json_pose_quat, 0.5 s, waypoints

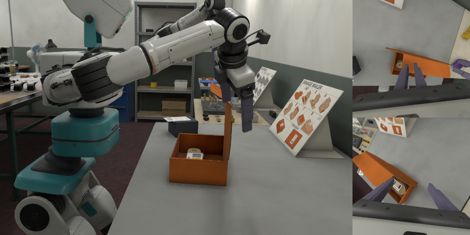R 534 -259 246, 16 53 -83, 36 -82 -45, 115. L 508 54 315, 10 -28 -96, 36 -89 29, 18. Base. Camera 418 -1122 421, -5 97 -22, 100 6 2
{"right": {"position": [0.534, -0.259, 0.246], "rotation": [0.261, -0.944, -0.156, -0.128], "gripper": 0.115}, "left": {"position": [0.508, 0.054, 0.315], "rotation": [0.148, 0.971, 0.187, 0.023], "gripper": 0.018}, "base": [0.000, 0.000, 0.000]}

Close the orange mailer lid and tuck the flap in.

{"right": {"position": [0.535, -0.259, 0.245]}, "left": {"position": [0.533, 0.067, 0.308], "rotation": [0.209, 0.978, 0.010, -0.010], "gripper": 0.081}}
